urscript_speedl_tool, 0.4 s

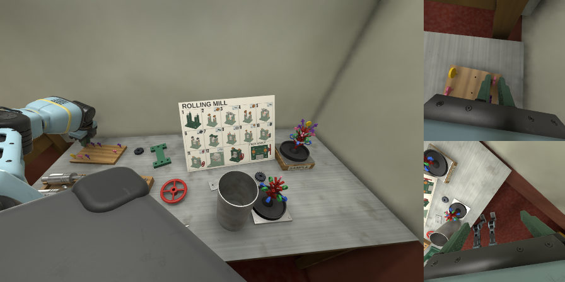R 462 138 113, 0 100 0, 81 0 -59, 110. L -646 482 539, -46 89 3, 7 0 100, 17. Base. Head 36 41. Camera 522, 0 66 75, 100 0 0

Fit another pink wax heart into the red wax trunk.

speedl(in_tool([0.000, 0.000, 0.000, 0.00, 0.00, 0.00]), a=5) # right
rq_move(0) # right
speedl(in_tool([-0.004, 0.000, 0.005, 0.00, 0.00, 0.00]), a=5) # left
rq_move(255) # left
set_base([0.000, 0.000, 0.000])
set_head([0.00, 0.00])
